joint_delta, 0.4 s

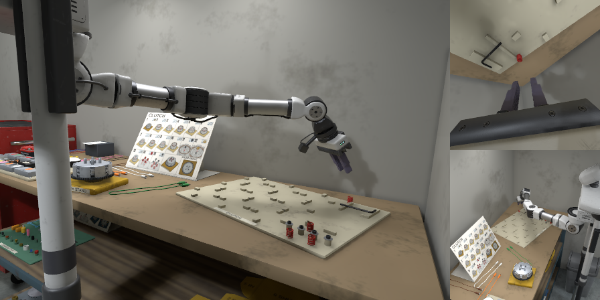R joints 16 85 87 56 112 58 -28, 801 -564 126, 38 -43 -82, 76 65 0, 24. Torso joints 682. Base. Camera -174 -592 299, 90 42 -14, 43 -90 4

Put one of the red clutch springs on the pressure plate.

R572457518382539416492500 B500500500
